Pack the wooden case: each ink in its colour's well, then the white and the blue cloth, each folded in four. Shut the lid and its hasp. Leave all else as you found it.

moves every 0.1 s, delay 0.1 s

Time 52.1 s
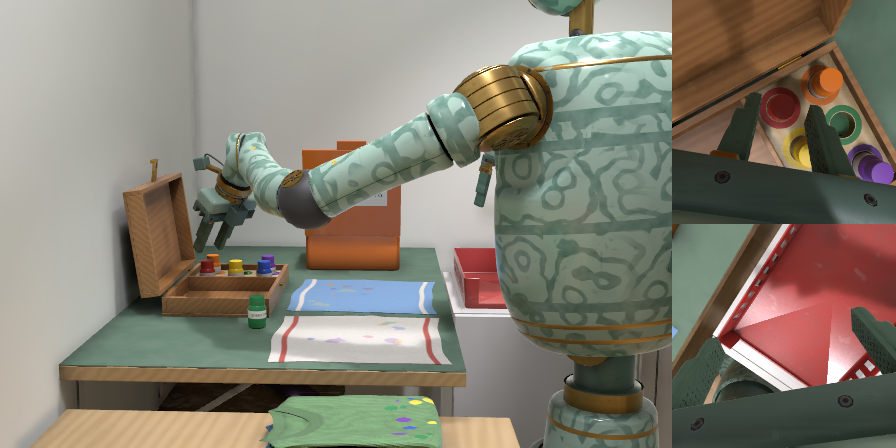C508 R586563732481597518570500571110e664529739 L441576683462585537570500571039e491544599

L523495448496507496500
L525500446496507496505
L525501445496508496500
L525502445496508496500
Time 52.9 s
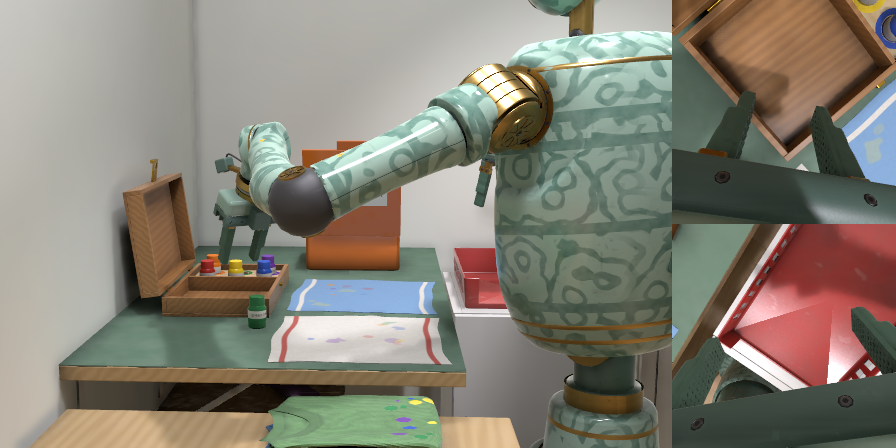C508 R586563731481597518570500571110e664529739 L459574642475590535583501556049e490539553

L524501444496508497500
L522501451496507497503
L518500462497505497500
L512499477498504497500
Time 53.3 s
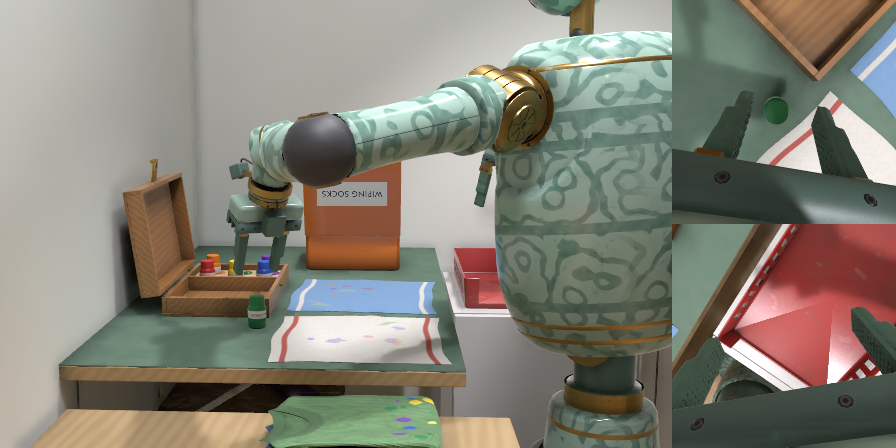C508 R586563731481597518570500571110e664529739 L469575620482593532588501547052e496520532

L505499490
L501500497
hold
hold
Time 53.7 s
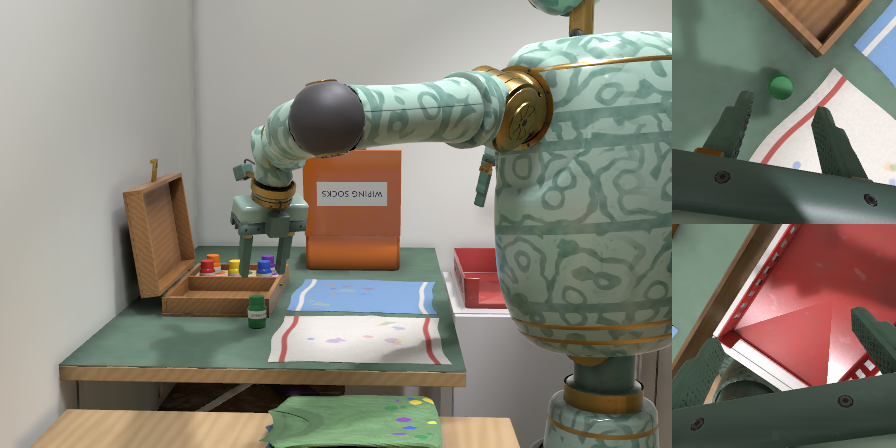C508 R586563732481597518570500571110e664529739 L472575614485594531590500544052e499511528

L499507501500500500497
L498515503500500500492
L497521505
L496523507
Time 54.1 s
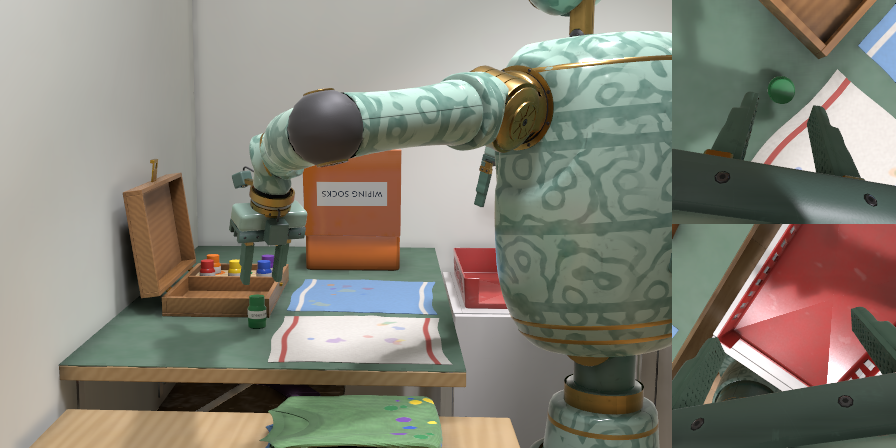C508 R586563731481597518570500571110e664529739 L471579615485594531590500544044e498513529

L496520506
L498516504
L499509502
L500503501500500501497
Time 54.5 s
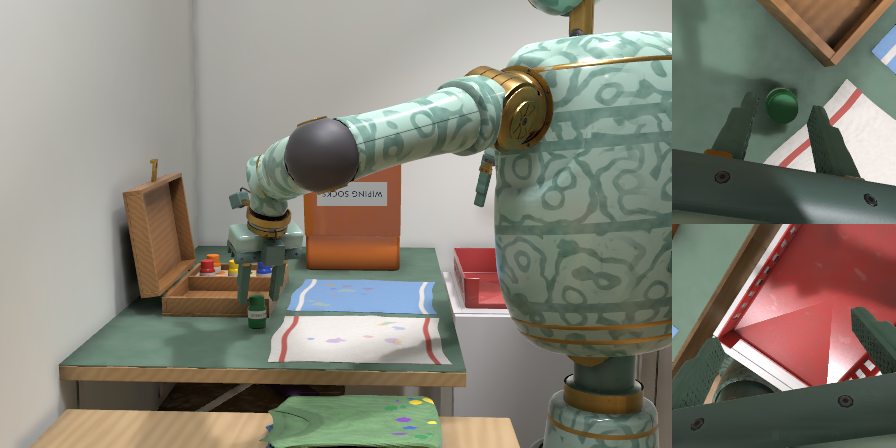C508 R586563732481597518570500571110e664529739 L470587617485594531590499544044e497522531

hold
L501499500500500500492
hold
L500500500
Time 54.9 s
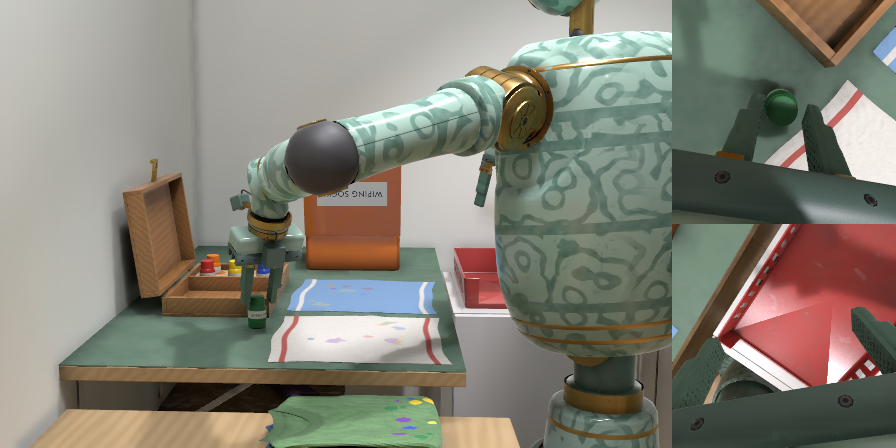C508 R586563732481597518570500571110e664529739 L470587617485594531590500544034e497523532

L500500500500500500466
L500500500
hold
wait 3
L509493500
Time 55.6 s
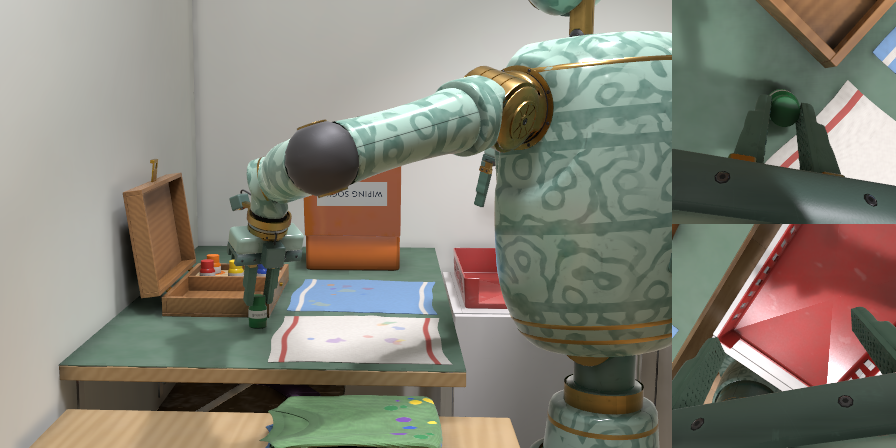C508 R586563731481597518570500571110e664529739 L470587617485594531590500544023e497523532

L518485504500499500500
L522478518500498500500
L519475533500497500500
L509479546500495500500
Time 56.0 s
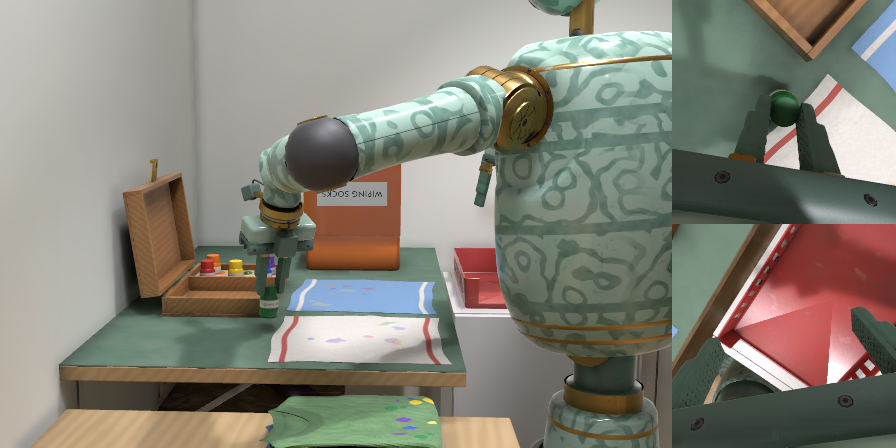C508 R586563731481597518570500571110e664529739 L474583619484594530589500545023e497523533

L499485552500495500500
L495487555500495500500
L495487555500495501500
L495487554501495501500
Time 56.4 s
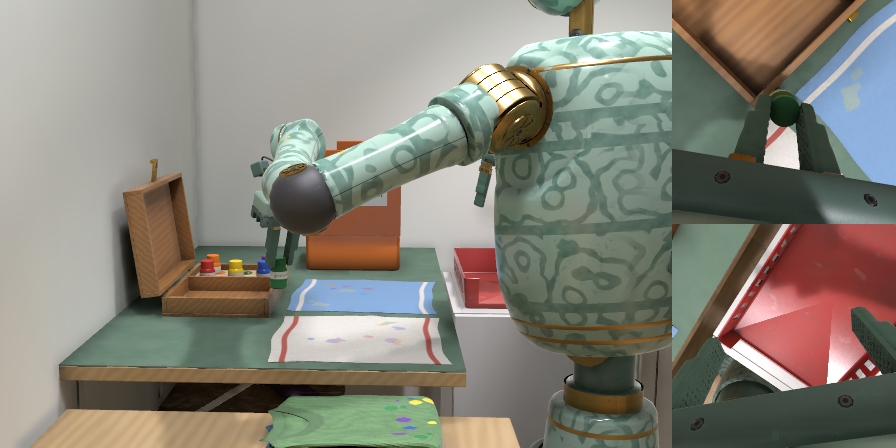C508 R585563732482597518570500571110e664529739 L477575641483594529586500552023e490539554

L494488553501495500500
L492489553501495500500
L488491552500496501500
L482493550500497501500
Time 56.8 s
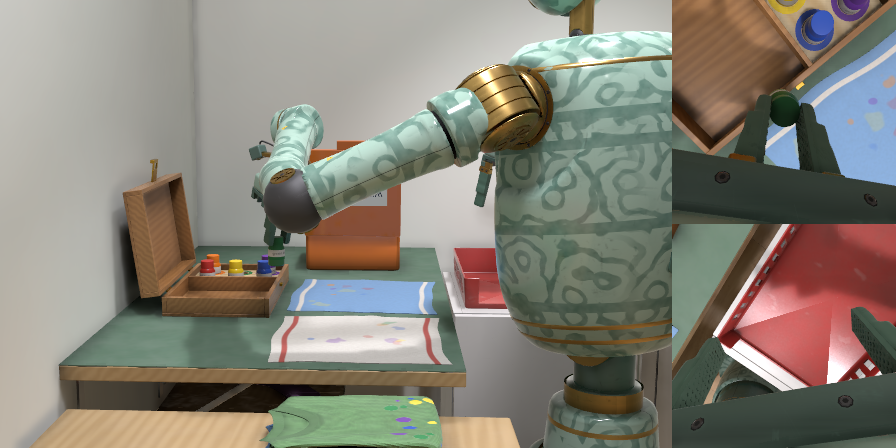C508 R586563732482597518570500571110e664529739 L475570661481594528582499557023e487542580

L476496549501498501500
L470498546
L467501543501499501500
L469508538
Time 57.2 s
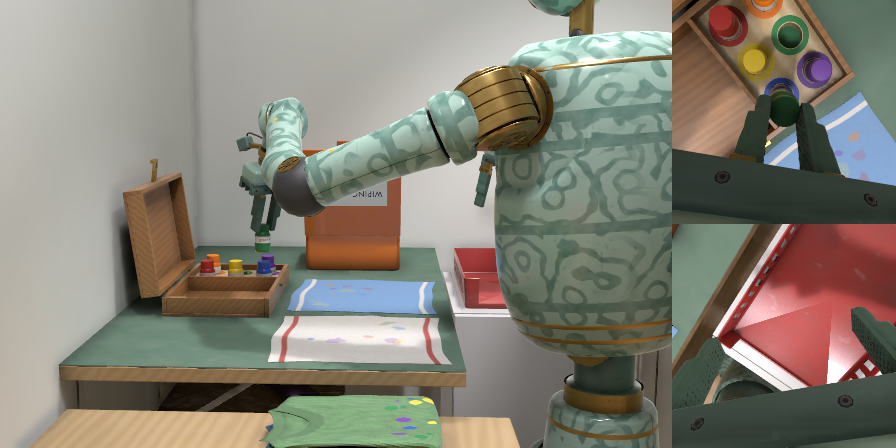C508 R586563732482597518570500571110e664529739 L465567685480594527580500560023e489538602

L474517531
L483523518
L491524507
L497517500
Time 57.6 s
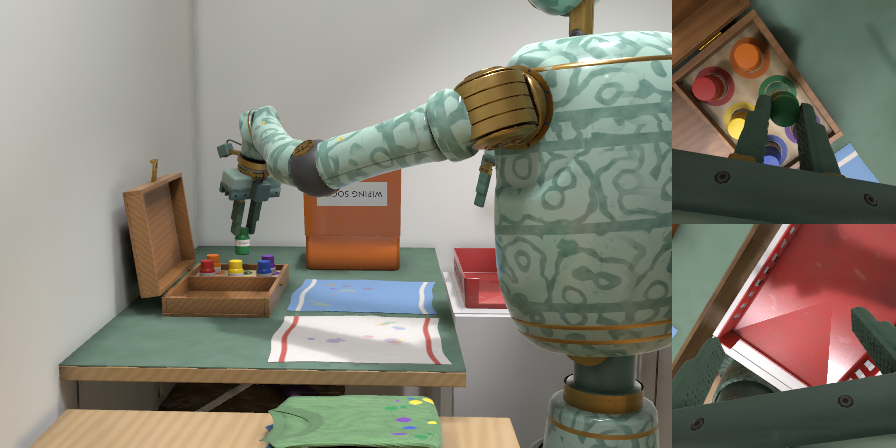C508 R586563732481597518570500571110e664529739 L455573699480594527580499561023e495534618

hold
L499501498
hold
hold
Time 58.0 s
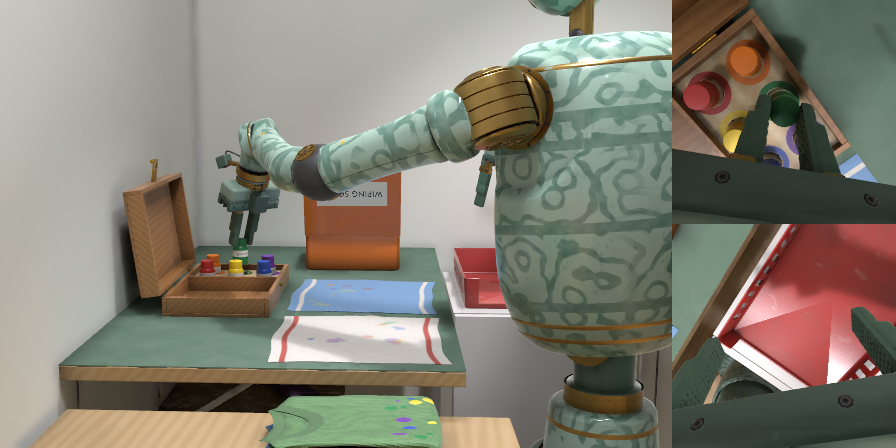C508 R586563732481597518570500571110e664529739 L455577699480594528580499561023e495535618

hold
L501502498
L501505497
L501510498
L501514499
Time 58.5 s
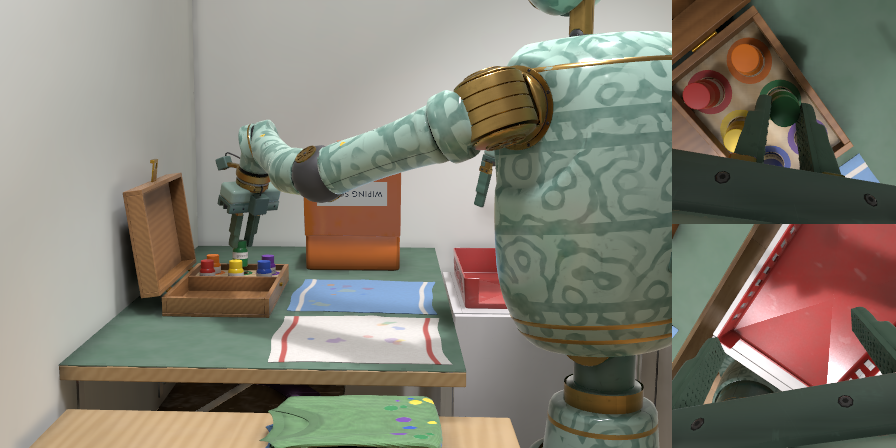C508 R586563732481597518570500571110e664529739 L455578698480594528579499561023e495536618

L501516500
L500514500
L500509499
hold
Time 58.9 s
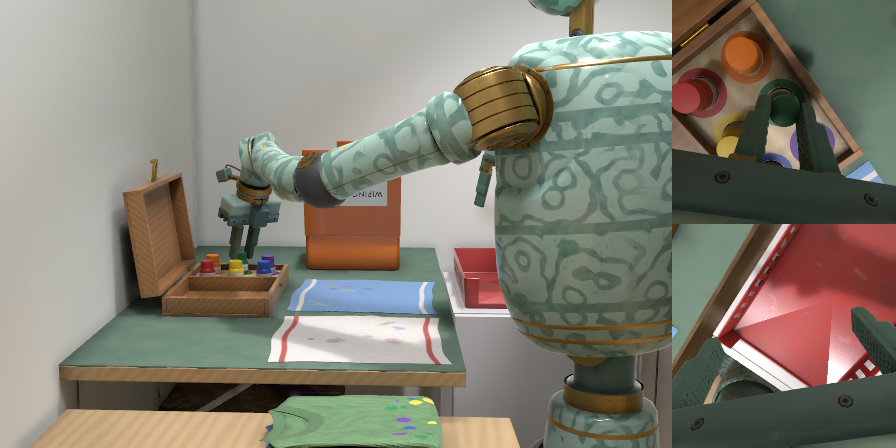C508 R586563732481597518570500571110e664529739 L455584698480594528579499561023e496539618

hold
R497501496500496499496 L500499499499500500513
R494503492500490497488 L500498499
R490505487500485494500 L501496500
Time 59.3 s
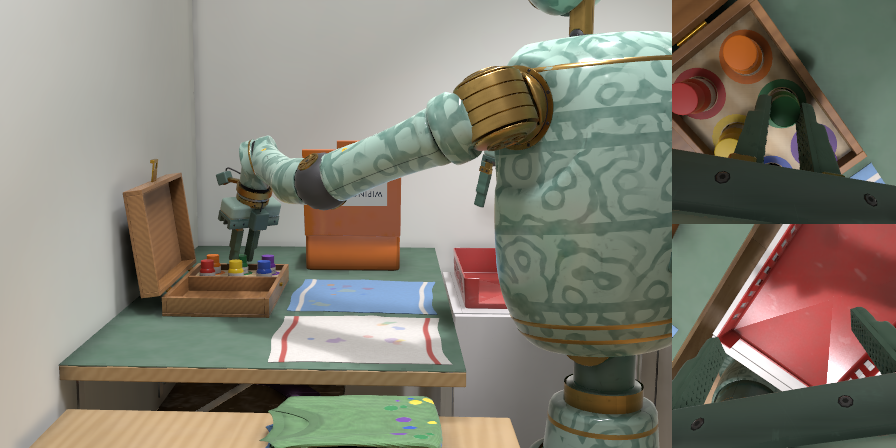C508 R585564731482597517569500573106e663529739 L455586698480594528579500561035e497539618

R486506484500481493490 L501493500
R484507481500477492500 L501485500500501500500
R484507481500476492491 L503477498500503500500
R484507480501475492500 L517477490500511500500
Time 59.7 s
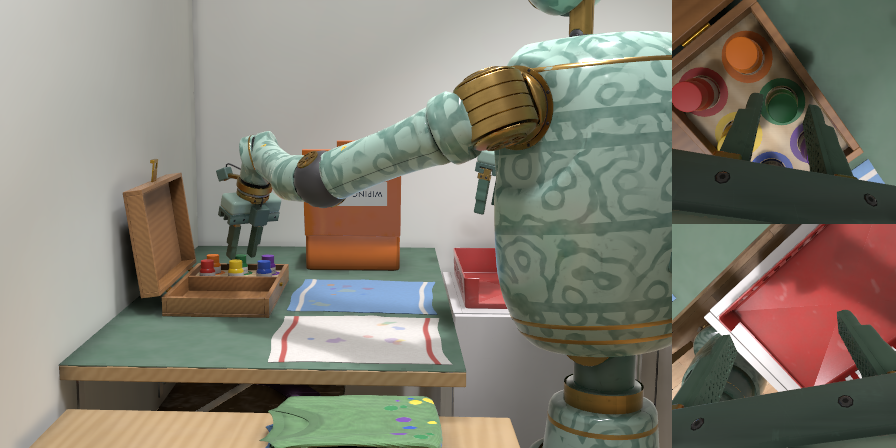C508 R580566725487598513546494588088e653532740 L455582698480594527580500560036e496538618

R483507480500475492491e466508499 L534483482500520499497
R483507479500475492500e465508497 L545493475500527499500
R484507480500476492490 L549499473500530499500
R484507481500476492500e467498497 L550502472499531499500
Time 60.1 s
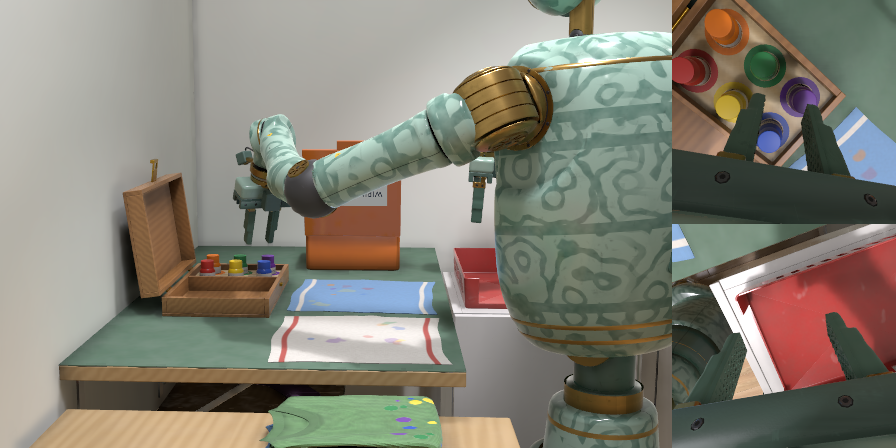C508 R573570717495599510510490599070e639535740 L466575692486594532592500539033e492542606

R484507481500476491491e467495496 L551502472499531498500
R484507481500476491500e467492496 L551502471499531498500
R483507481501476492491e467493494 L550502471499531498497
R483507481500475492500e468492493 L551503471499531499497
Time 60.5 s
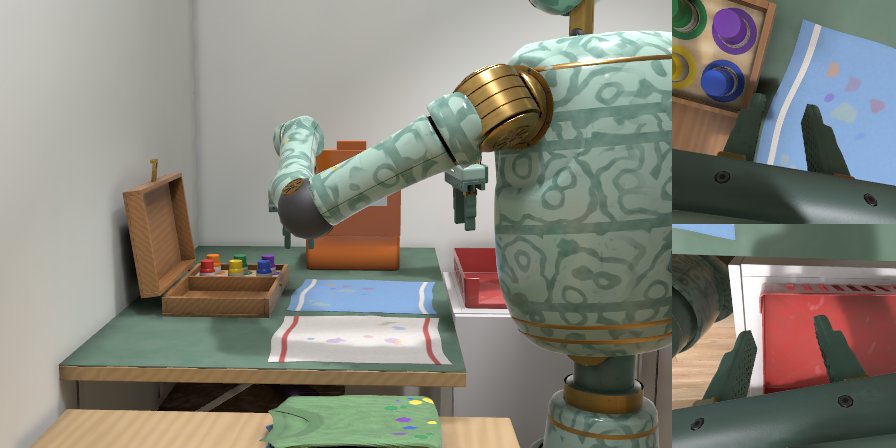C508 R566573709505599510474491596051e625533739 L487576680501594535600501495033e491547592

R484507482500475492492e468493491 L551502471500531499500
R485507483500477493500e470493490 L551502470500531499500
R486506484500480493496e473495489 L547502471499529499500
R489504488500484495500e479497490 L539502477499524499500
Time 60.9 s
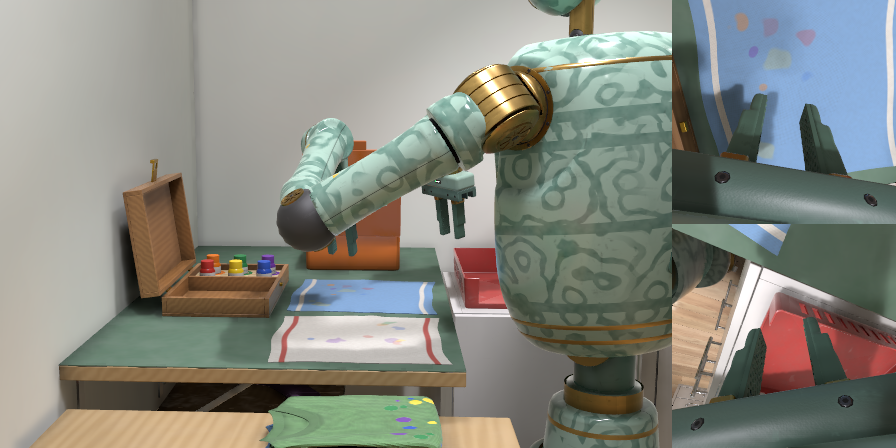C508 R559576701512598514441496581034e611530735 L508577667515594531588501453030e491550583

R493503491500488497500e486498493 L528502483499518499500
R496501496500494499500 L516500491499510498500
hold
hold
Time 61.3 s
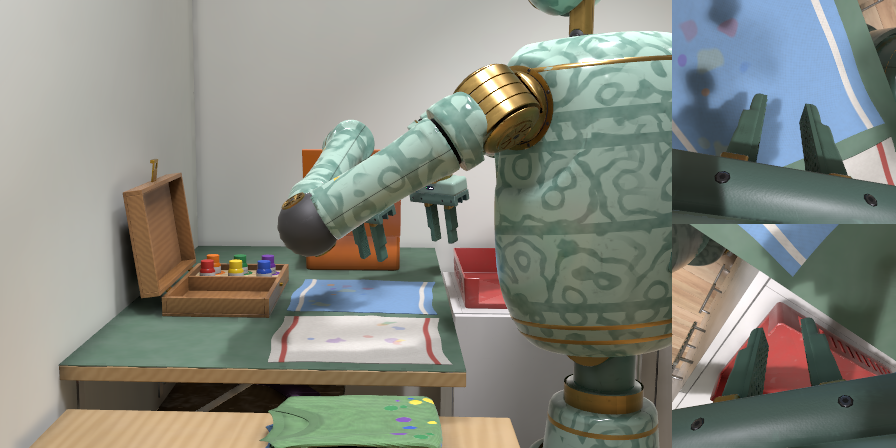C508 R555578697515597517428500569030e604529732 L519577660523594525573501432030e492551580

L501500500500500500500
hold
B500500501
B500501506
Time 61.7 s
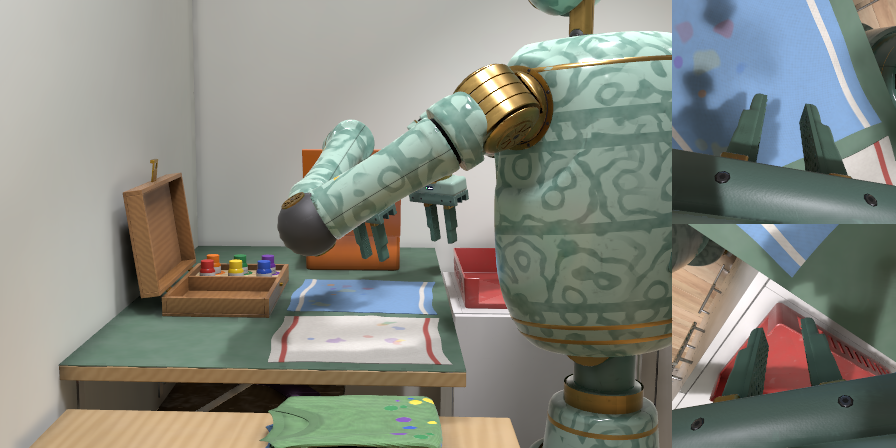C508 R555578697515597517427500569030e604529732 L520577660524594525572500431030e492551580

B499503517
B498505530
R500499498 B497507543
B496508554
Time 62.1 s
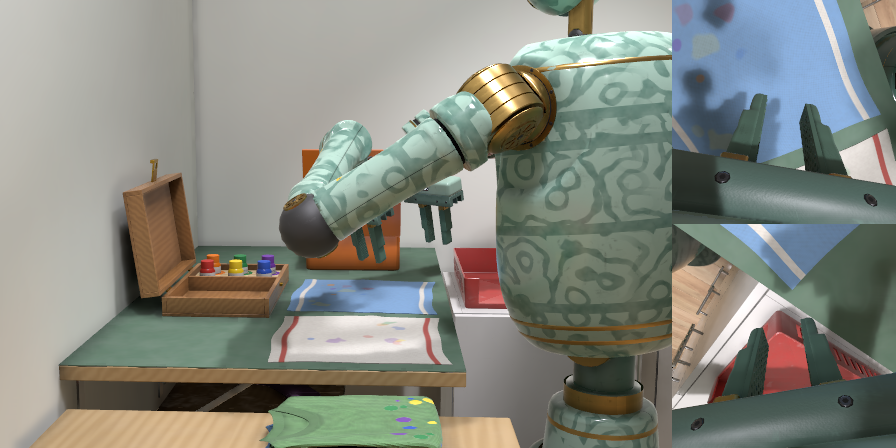C508 R551578694514597517424500566030e598529730 L517577655523594525575500434030e493551574

B496510562
B495511570
B495512574
B495512579
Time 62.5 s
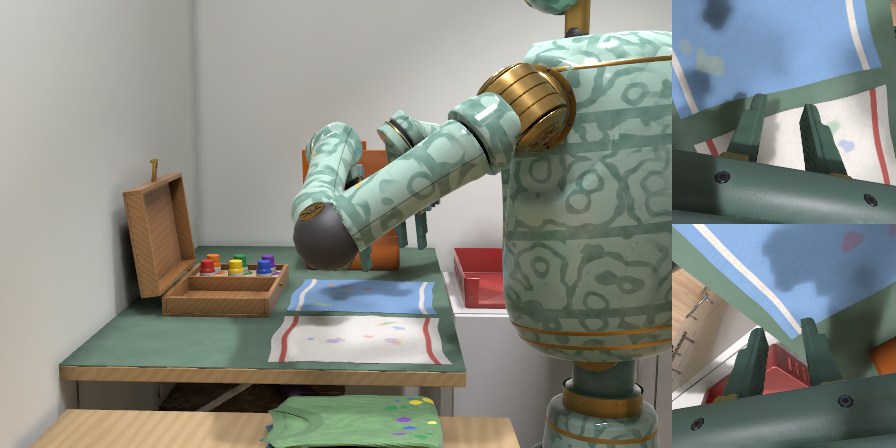C508 R536578678511597519414500551030e577529722 L510577634518594529586500449030e500551549

B495512579
B494512577
B494512574
B495511568
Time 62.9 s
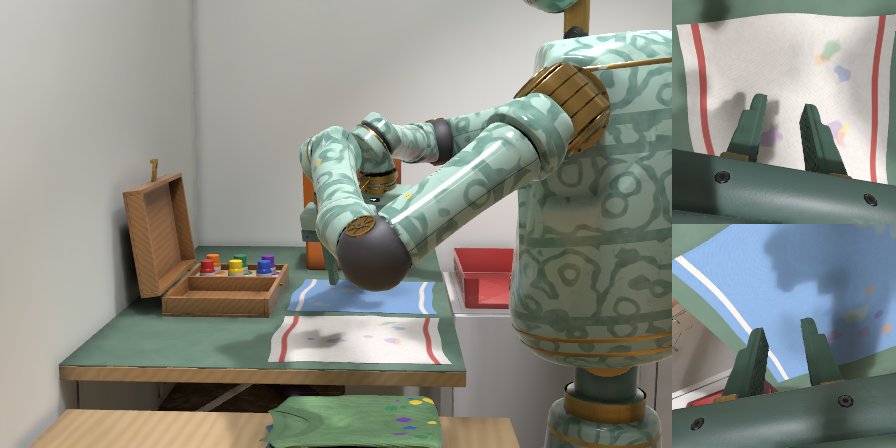C508 R521578653507597521405500530030e550529706 L506577604511594533595500470030e516551520

B496509560
B497508552
B498506540
B498504528
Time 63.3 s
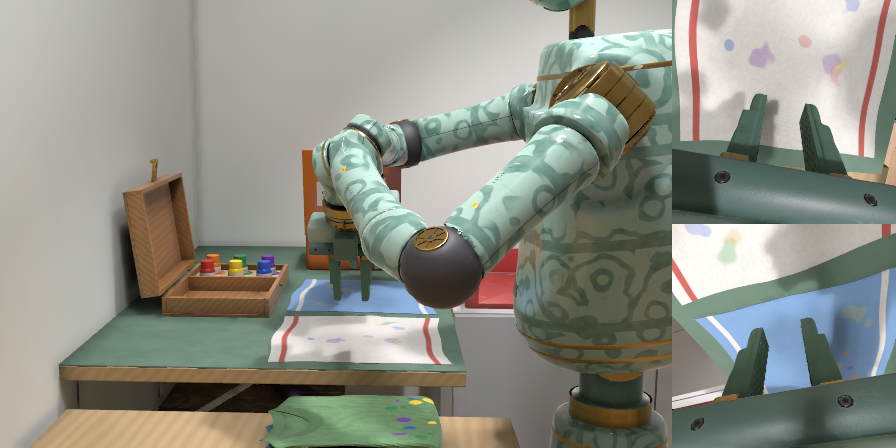C508 R514578632502597522401500512030e533529689 L508577581505594534599500488030e533551500

B499503515
hold
hold
hold
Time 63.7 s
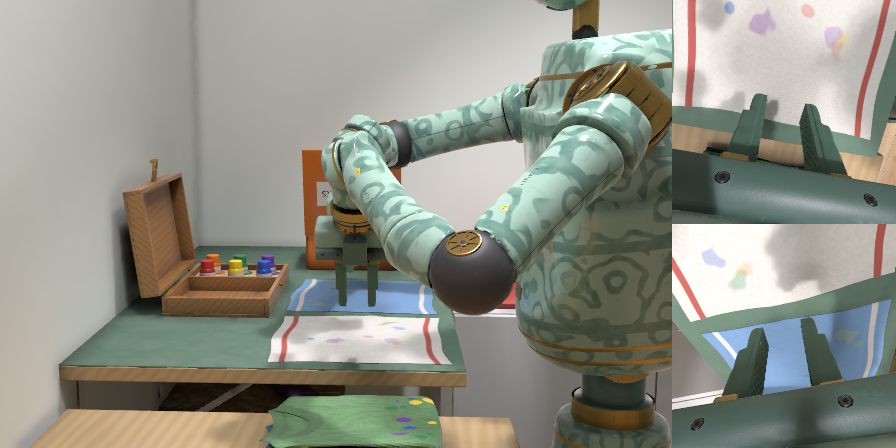C508 R512578625501597523400500507030e528529683 L509577574503594534600500493030e538551494

hold
hold
hold
hold
R500505498500499500500 L502505497500499500500
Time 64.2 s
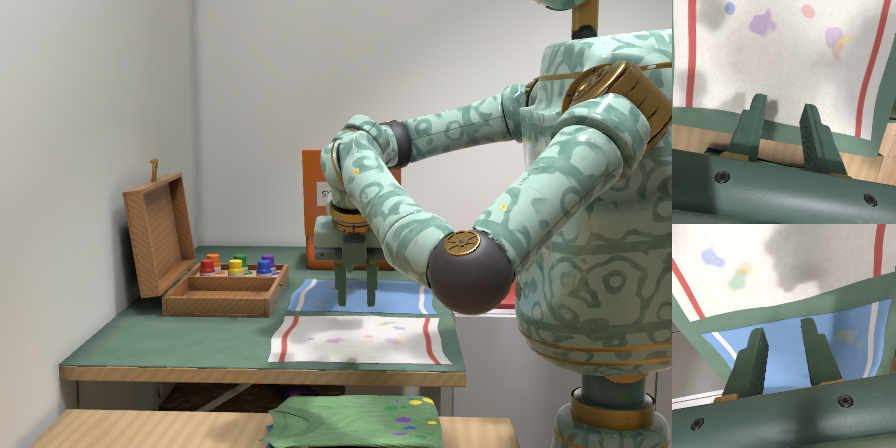C508 R512578625501597522400500507030e528529684 L509577574503594534600500493030e538551495

R500510496 L504510493
R500512495500498500500 L505512491500498500500
R501510495 L504511492500498501500
R501506497500499500500 L503507496
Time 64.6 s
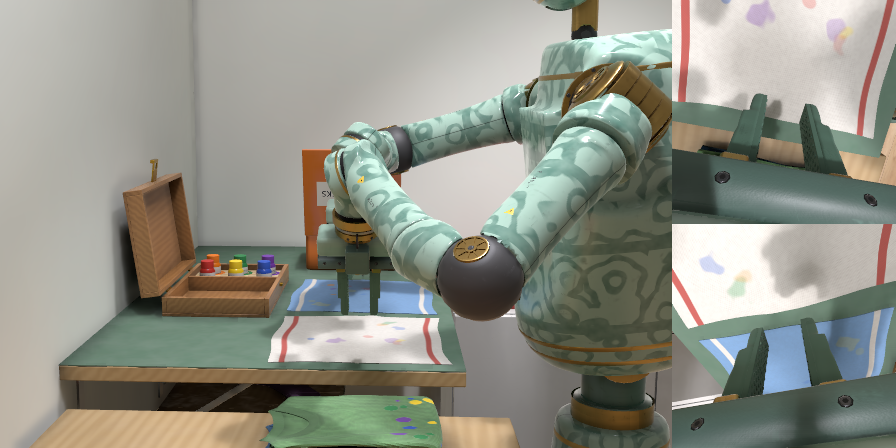C508 R512581624501597523400500506030e529532682 L510581572502594534600500495030e541552493

hold
R500500500
hold
R500501500 L501501500
R500508500 L499507501500501500500
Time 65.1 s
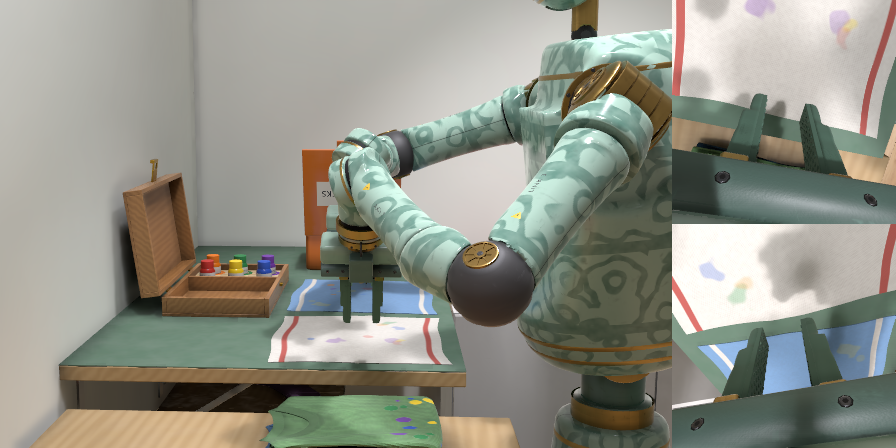C508 R512583623501597523400500505030e529534681 L511583571501594534600500495030e543553491

R500517500500501500500 L498515501
R500525500 L497524502500502500500
R500527500500502500500e511526497 L497530502500503500500e511518509
R500525500500502500500 L498527501
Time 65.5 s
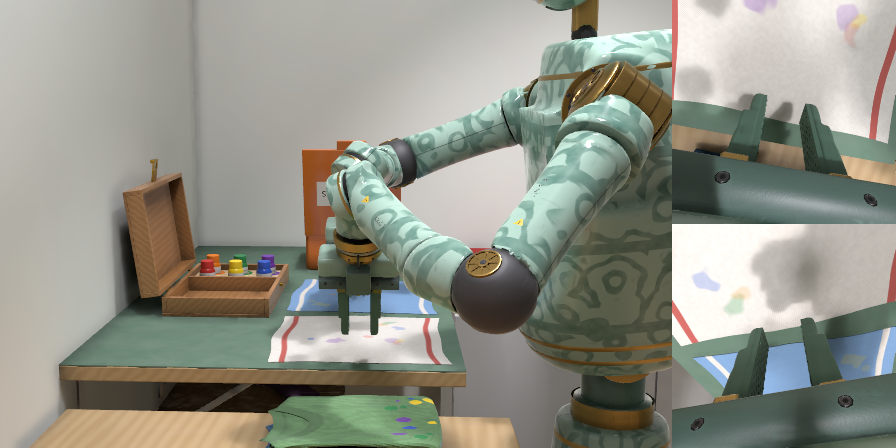C508 R512589623501597523400500506030e531539681 L510589571502594534600500494030e545556493

R500521500 L499519501
R501512500 L500510500
hold
hold
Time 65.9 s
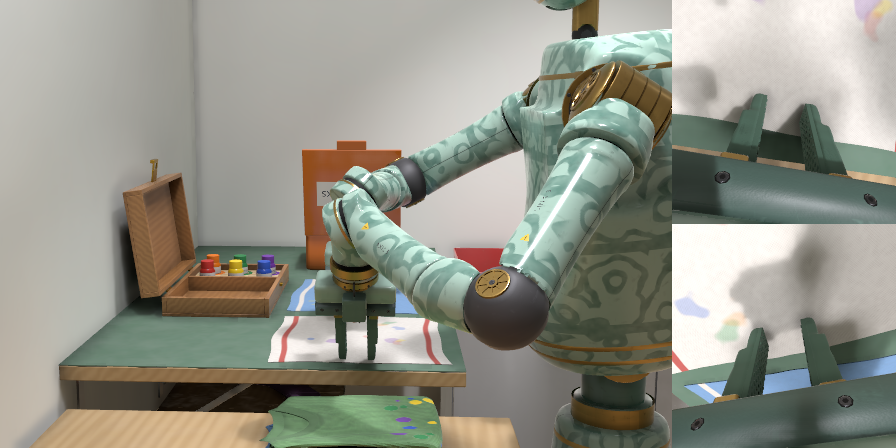C508 R512598623502597523400500507030e534547680 L509596572503594535600500492030e548561495

hold
R499501500
R499503500
hold
hold
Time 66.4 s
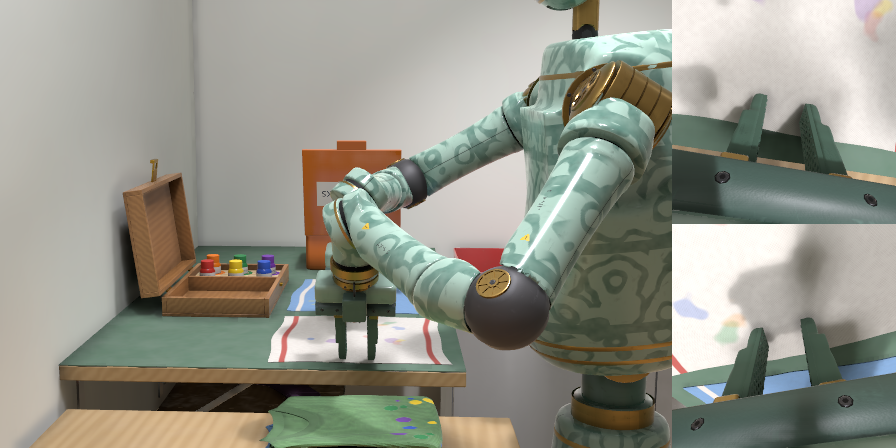C508 R512598623502597522400500507030e535547680 L509596572502594535600501492030e548561495

R499502500500500500493 L500503500500500500492
R499503500500501500490 L499503500499500500490
R499503500500501500492 L499503500499500500490
R498503500500500500490 L498503500500500500490
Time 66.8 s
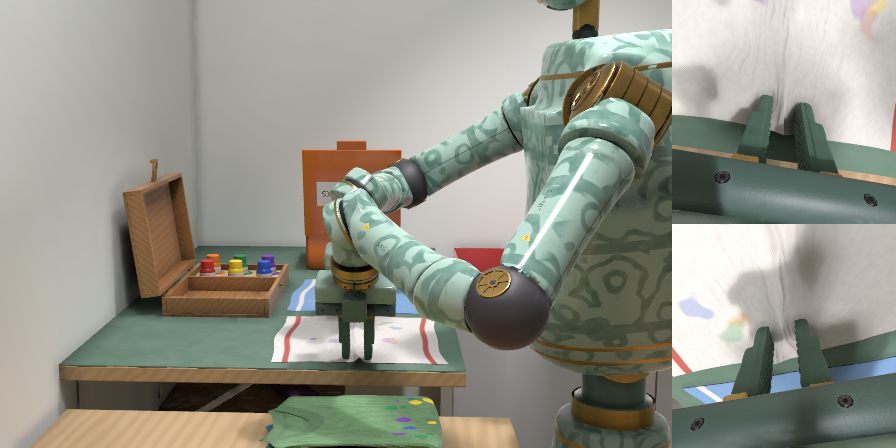C508 R512598623501597522400500508020e534547679 L509596572502594534600500492021e548561495

L497503500500500500490
R498503500500500500495 L497503500500500500495
R497503500500500500495 L497503500500500500495
R497503500
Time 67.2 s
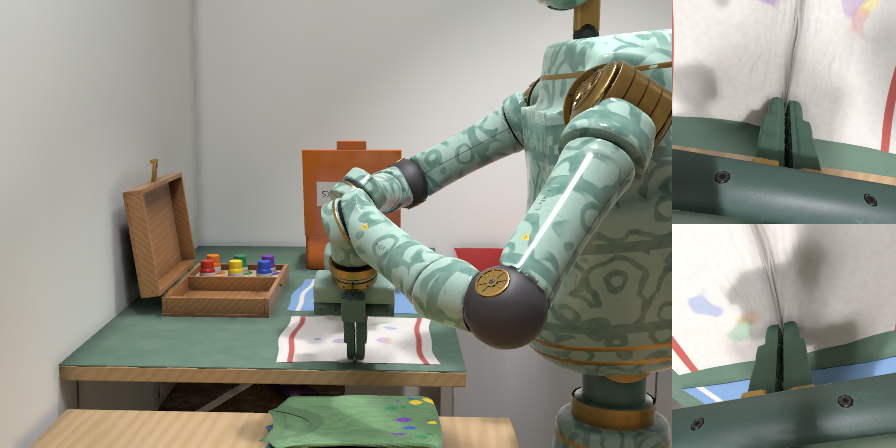C508 R511598623502597522400500508002e534547679 L508596572503594534600500492003e548561495

L497503500
hold
hold
hold
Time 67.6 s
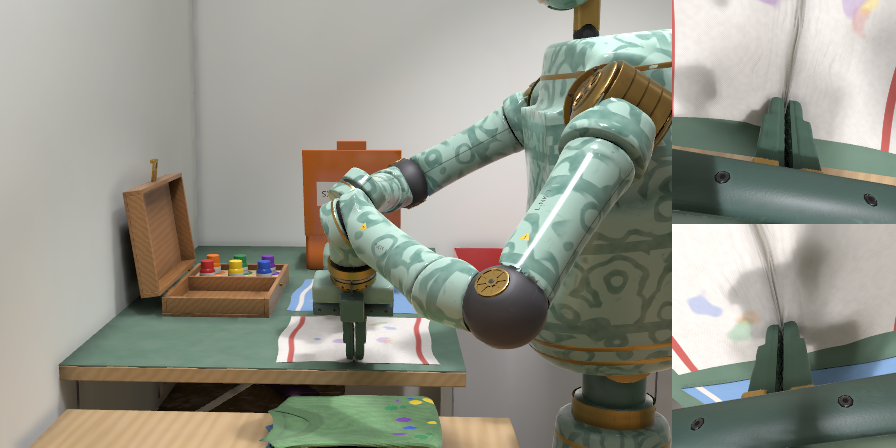C508 R511598623502597522400500508002e534547679 L508596572503594535600500492003e547561495

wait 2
R496491501 L496491500
R492478502 L492478502
R486465505500500502500e489475505 L485465506500499503500
R481458508500500504500e489471507 L480458509500499504500
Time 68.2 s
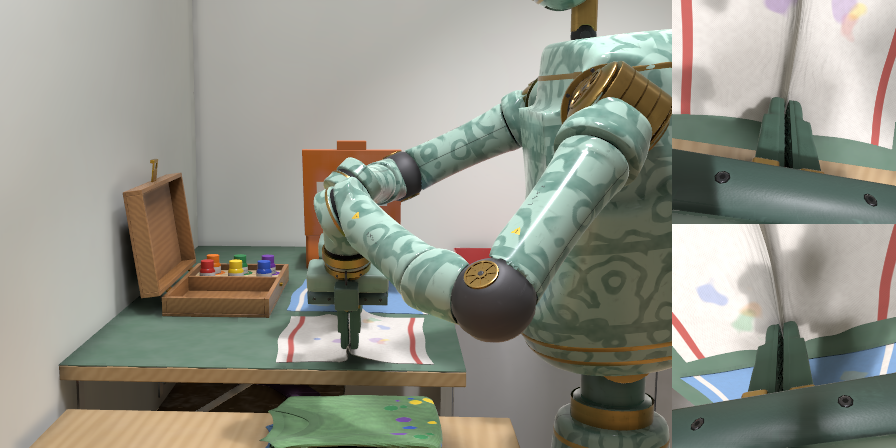C508 R508592624501597522400500508002e532543680 L505591573502594534600500492003e545559495

R478456511500500505500e490468507 L476456511500500505500
R474455512501500506500e490462508 L472456513500500506500
R474457512501499506500e492461508 L472458514501499506500
R474458515501499506500 L472459515501499506500
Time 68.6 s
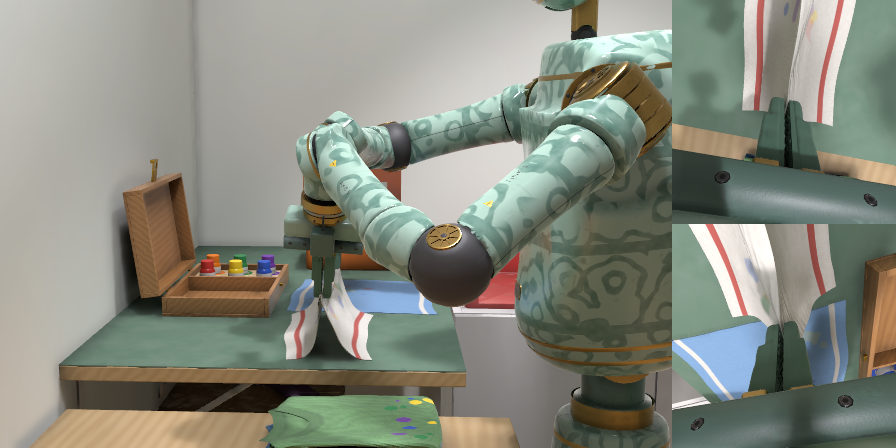C508 R499574628494597523401492507002e528530683 L495573577495594534599508492003e533550500

R472462521500500507500 L471462521501500507500
R470468528500500509500 L470468528500500509500
R469476535501499510500 L470475534500499510500e482491537
R469481538501499510500 L469480538501499510500
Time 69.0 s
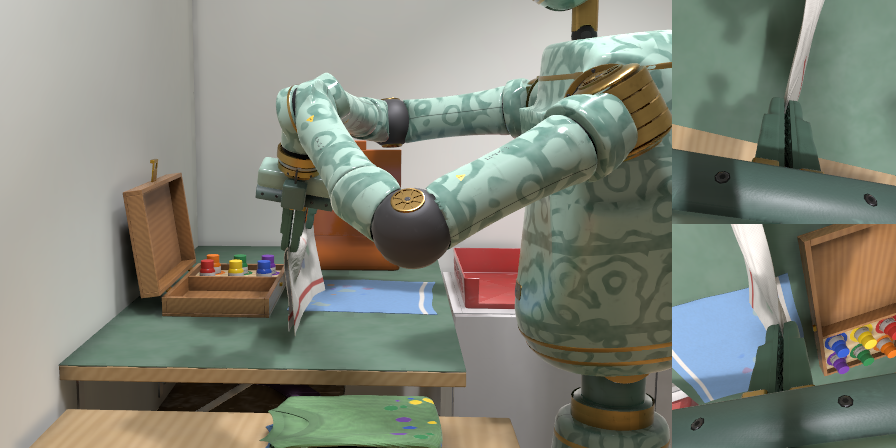C508 R488560636485596523402483507002e528519688 L484559585487593535598517493003e523541509

R468485538501500510500 L468484539501499511500
R466486536501500511500e509516512 L466486537501499512500
R460489532501500512500 L461489533501500513500
R456493528501500513500 L456493528501500514500
